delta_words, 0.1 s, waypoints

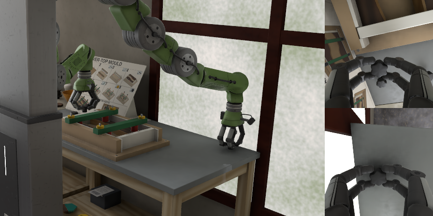R 291 543 1591, 0 100 0, -62 0 -79, 14, tips 19 -17 129, 18 14 129, -18 14 129, -18 -16 130. L -331 494 1879, 0 100 0, -83 0 -55, 16, tips 18 17 129, 18 -15 130, -18 -15 129, -18 15 130. Base. Camera 1333, 1 24 97, 100 -4 0

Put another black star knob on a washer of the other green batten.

R up 3 near 1 close 14t500506497i500489494m500489494r500514493 L right 0 close 15t500497498i500507497m500508497r500489494 B500500500
